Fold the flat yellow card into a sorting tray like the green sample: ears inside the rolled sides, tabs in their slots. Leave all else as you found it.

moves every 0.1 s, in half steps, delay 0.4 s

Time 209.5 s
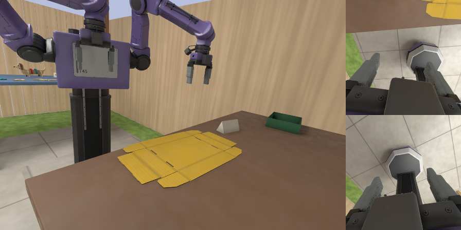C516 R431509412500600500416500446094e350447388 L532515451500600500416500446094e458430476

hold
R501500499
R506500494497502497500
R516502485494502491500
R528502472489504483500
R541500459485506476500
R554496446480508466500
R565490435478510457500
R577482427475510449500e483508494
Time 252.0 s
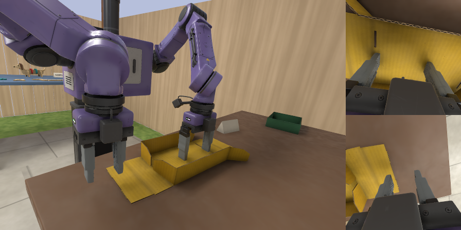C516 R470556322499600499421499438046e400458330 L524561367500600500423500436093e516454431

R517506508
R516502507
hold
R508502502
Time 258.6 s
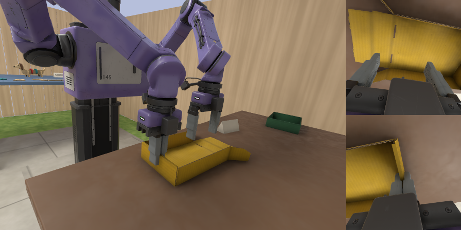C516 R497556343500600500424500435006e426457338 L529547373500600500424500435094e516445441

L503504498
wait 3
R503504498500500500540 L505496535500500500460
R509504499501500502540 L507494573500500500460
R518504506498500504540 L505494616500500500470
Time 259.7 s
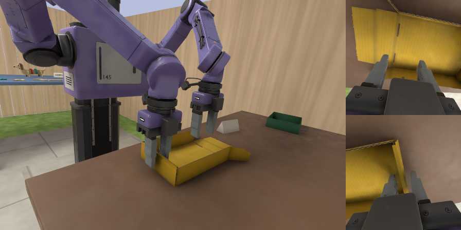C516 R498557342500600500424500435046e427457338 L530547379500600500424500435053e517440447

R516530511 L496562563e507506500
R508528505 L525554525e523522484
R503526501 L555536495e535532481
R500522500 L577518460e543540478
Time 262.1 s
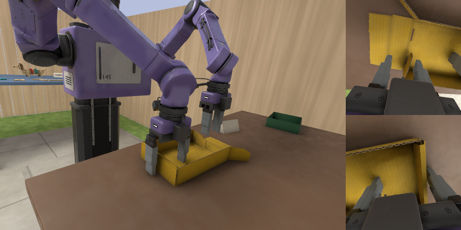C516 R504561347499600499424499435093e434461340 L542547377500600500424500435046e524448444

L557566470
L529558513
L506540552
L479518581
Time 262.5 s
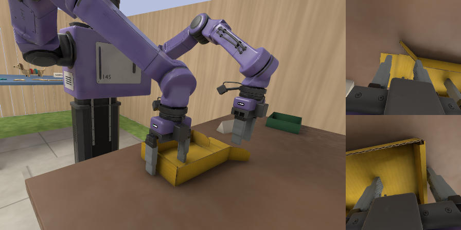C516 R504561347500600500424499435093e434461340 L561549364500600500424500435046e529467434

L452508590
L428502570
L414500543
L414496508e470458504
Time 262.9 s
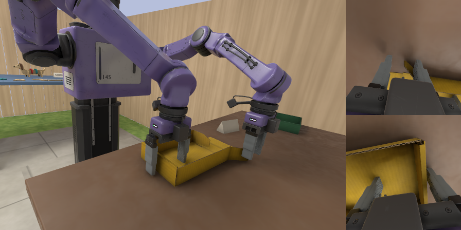C516 R504561347500600500424499435093e434461340 L566557367500600500424500435046e532467436

L420492483e470476490
L435492462
L449496451
L469500442
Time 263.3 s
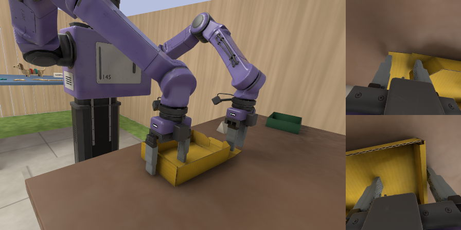C516 R504561347499600499424499435093e434461341 L554557377501600499424500435046e528454442

L487500440
L499488456
L506472480
L519458519
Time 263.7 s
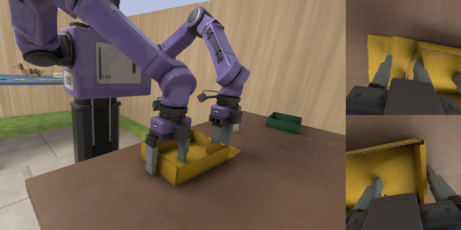C516 R504561347499600499424499435093e434461341 L543556372501600500424500435046e524454438

L535452554
L559466588
L577490610
L584518627502498499500e543474586
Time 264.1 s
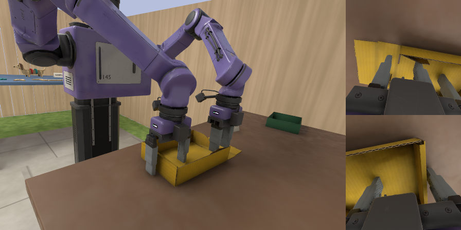C516 R504561347500600500424499435093e434461341 L542553366500600500424500435046e523455436

L582538631503496498500e543486579
L571552609503494498500
L558560577
L542560542502496499500
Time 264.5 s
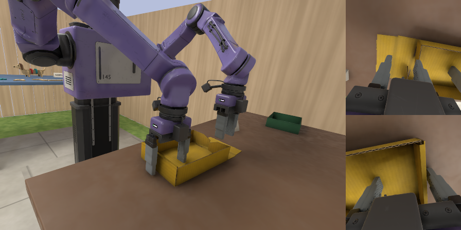C516 R504561347500600499424499435093e434461341 L551548380501600499424500435046e527448449

L526554519
L510540505
L501528497
L492514491
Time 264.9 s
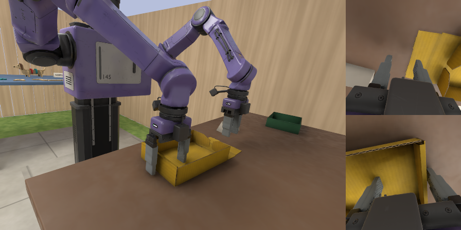C516 R504561347499600499424499435093e434461341 L561555397502600500426501433046e533449456

L489506486
L489506486501500502500
hold
hold
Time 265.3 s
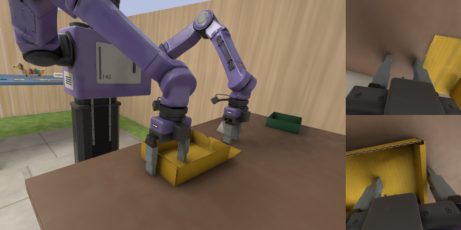C516 R504561347499600499424499435093e434461340 L563561399502600501426502432046e534451454

hold
L497502495512500512500
L496500493522500521500
L498498492525506522500
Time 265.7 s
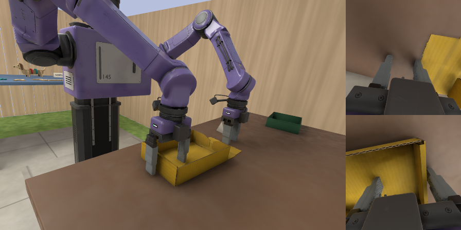C516 R504561347499600499424499435093e434461341 L562561398502600501426502432045e534451453

L498494489517512516500
L497486488501512502500
L495474489489508493500
L490464487479500485500
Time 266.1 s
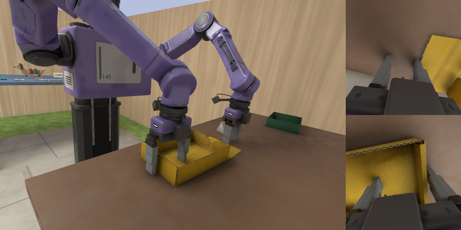C516 R504561347499600499424499435093e434461341 L561561398494599510426502433045e535455451

L483458484476494484500
L475452478
L467448469490496495500e474464516
L454446460
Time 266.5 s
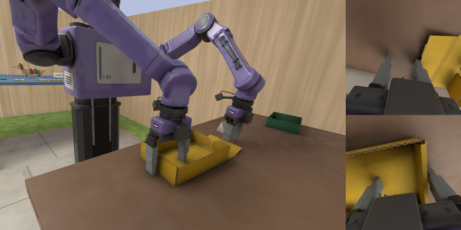C516 R504561347499600499424499435093e434461341 L561557397497600509422503437045e534453452

L445448452
L437454442
L432466438
L432484438
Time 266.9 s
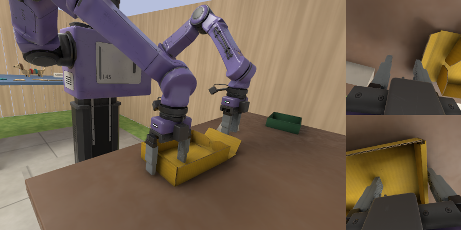C516 R504561347499600499424499435093e434461341 L556549393502600501424502435046e529446455

L436498441
L444516450
L452530456
L466540467
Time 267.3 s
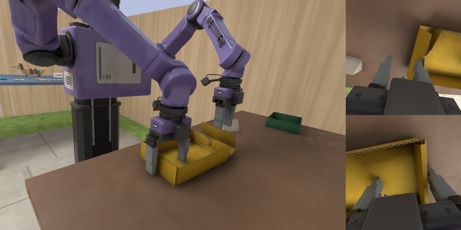C516 R504561347500600499424499435093e434461341 L546542384502600501424502435046e523443450

L477544477
L490544487
L500544496
L508542502499500503500
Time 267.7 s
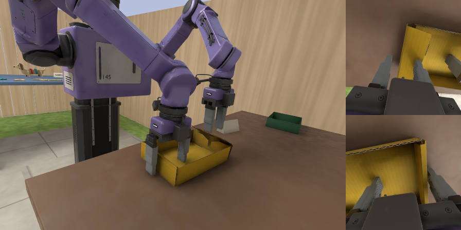C516 R504561347500600500424499435093e434461341 L537545376502600501424502435046e519445443

L510538505498500504500
L510528505
hold
hold
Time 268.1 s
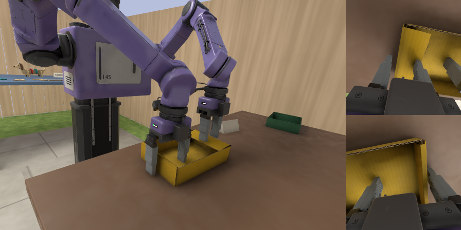C516 R504561347500600500424499435093e434461341 L535552375502600501424502435046e519448440

hold
hold
R499516498 L504504500501500502460
L504504500501500502460
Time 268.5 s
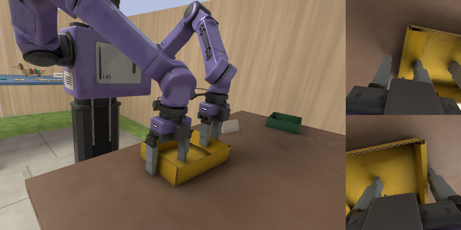C516 R504561347500600500424499435093e434461341 L536555376500600499424500435047e521449440

L507504500502500499465
L507502500
L507500500
L507498500
L507496500502500499500
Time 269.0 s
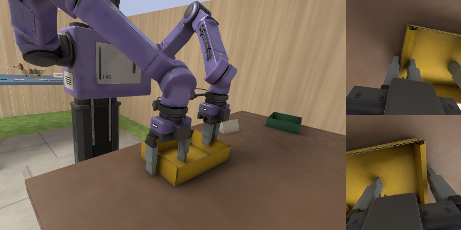C516 R504561347500600500424499435094e434461341 L536555376500600499424499435012e521449440

hold
L503498498
hold
hold
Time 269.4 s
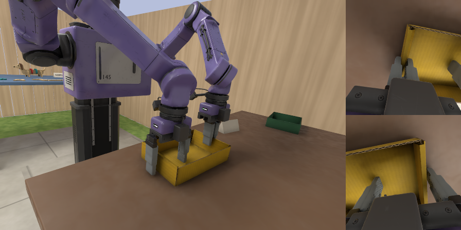C516 R504561347499600500424499435094e434461341 L536555376500600499424499435010e521449441

L502506496500500500497
L501514497500500500507e507508496
L501522497e509512495
R497514499 L501528497
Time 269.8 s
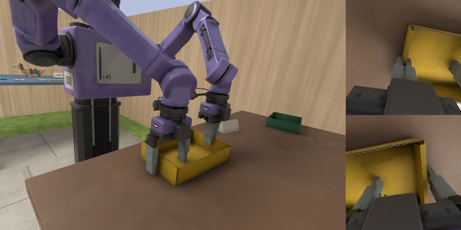C516 R504561347499600500424499435093e434461341 L537555376500600500424500435005e521449440

R497512499499500503500 L501530497
R496504498502500499500 L501530497501500502507
R496488498e484496493
R496466498
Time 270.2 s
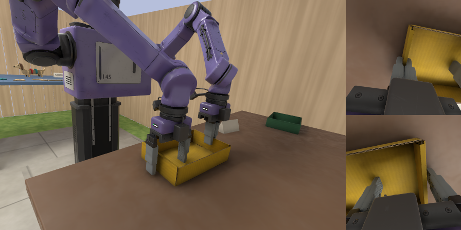C516 R504561347499600499424499435094e435461341 L537555376501600500424500435006e522449440

R499434494501498502500 L502522499
R498414492 L502518499
R487406487 L502512499
R479412485e452460501 L502508499
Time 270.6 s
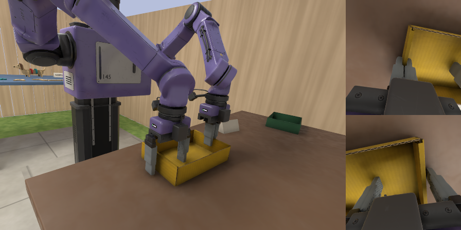C516 R503560348501600500424501435094e432460340 L537556376501600499424500435006e522450440

R481438488e461474498
R489468493 L501506497
hold
hold
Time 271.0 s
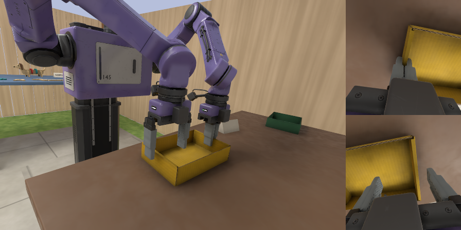C516 R501547346501600500424501434094e426453341 L537556376501600499424500435006e522449440

hold
hold
hold
hold
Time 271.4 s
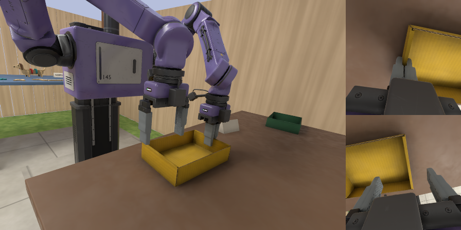C516 R499541345500600500425500434094e423451340 L537556376500600500424500435006e522449440

R498500501
hold
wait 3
R496492498 L500506500500500500540
R488482496 L500502500500500500540
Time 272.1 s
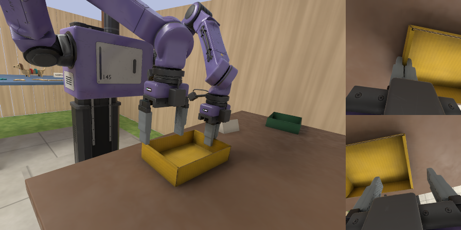C516 R499540345500600500425500434094e423451340 L537556376500600500424500435006e522449440

R475466490 L500486500500500500540
R461456486 L501462502500500500540
R448450485 L501434506500500500540
R443450483 L501414513500500500536
R440454483e430484496 L509398530
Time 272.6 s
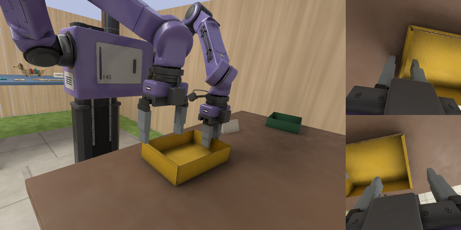C516 R498539345500600500425500434094e420450340 L537557376500600500424500435046e522449440

R439456481e430488496 L517392548
R437460482e430492496 L529394571
R440466483e433494498 L536404586
R448476485e445498498 L536424586
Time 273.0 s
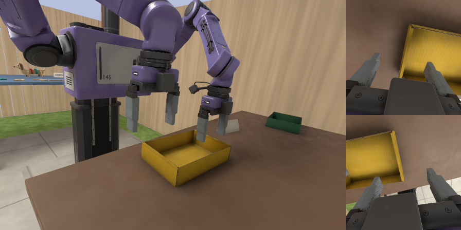C516 R490531342500600500425501434094e410446340 L537546377501600500424500435094e520443446

R460484489 L531444575
R476492491 L522468548
L513486525
hold
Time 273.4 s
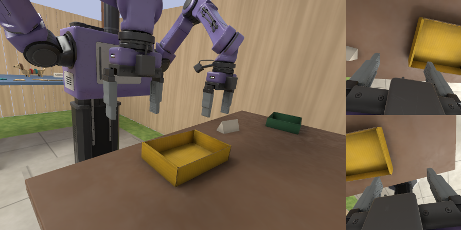C516 R480525339500600501425501434094e399445339 L541529388501600499424500435094e519435462

hold
hold
hold
hold
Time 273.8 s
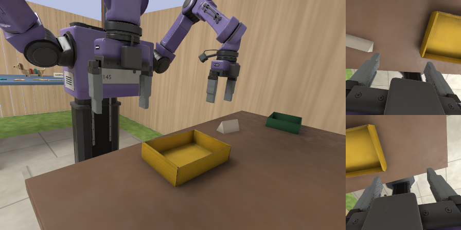C516 R476523338500600500425500434094e395445339 L545523396500600499424500435094e519433468

hold
R500498500 L498500501
hold
L498498501
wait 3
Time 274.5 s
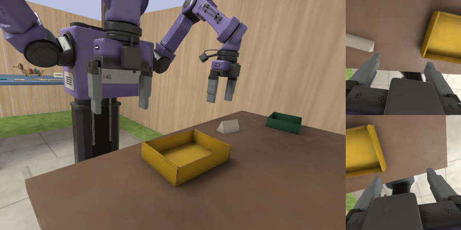C516 R476523337500600501425500434094e396445339 L545523396500600500424500435094e519433468

hold
hold
hold
hold
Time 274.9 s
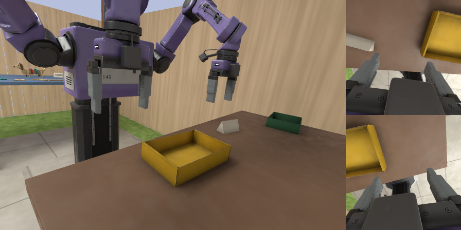C516 R476523337500600500425500434094e396445339 L545523396500600500424500435094e519433468

hold
hold
hold
hold
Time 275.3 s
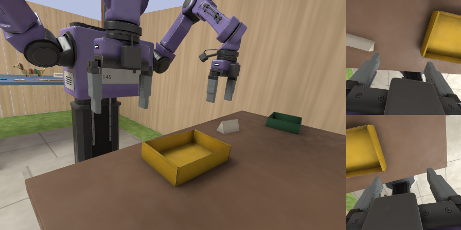C516 R476523337500600500425500434094e396445339 L545523396500600500424500435094e519433468

done
